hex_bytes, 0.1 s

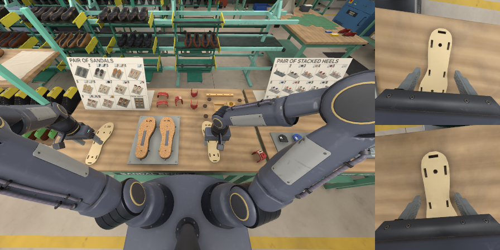R 137 598 287, 1 100 0, -100 1 1, 76. L -482 568 276, 0 100 0, -100 0 -3, 76. Base. Head 0 56. Camera 626, 0 83 56, 100 0 0

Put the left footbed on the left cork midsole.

8087FD8348008008004FF8008008008008008004DF800800800800800
